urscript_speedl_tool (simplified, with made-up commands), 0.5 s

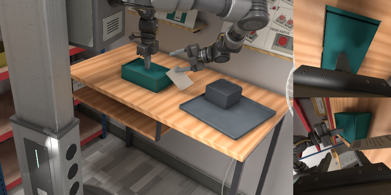R 157 627 1374, -86 41 31, 39 91 -14, 70. L 38 701 1479, 3 100 3, 62 -4 78, 0. Base. Camera 1584, 2 51 86, 100 -5 0

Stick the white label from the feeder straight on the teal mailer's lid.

right: speedl(in_tool([0.000, 0.000, 0.000, 0.00, 0.00, 0.00]), a=5)
right: rq_move(94)
left: speedl(in_tool([0.000, -0.001, 0.005, 0.00, 0.00, 0.00]), a=5)
left: rq_move(255)
set_base([0.000, 0.000, 0.000])
